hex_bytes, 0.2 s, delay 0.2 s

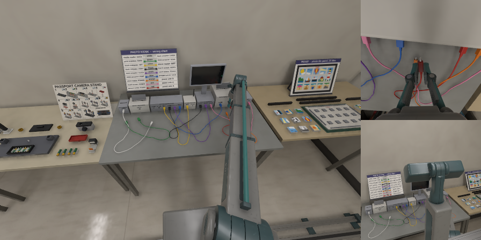R 394 731 840, -1 100 3, 97 1 23, 11. Base. Camera 1659, 0 73 68, 100 0 0

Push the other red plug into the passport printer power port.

82A80F86A800800800FF4800800800
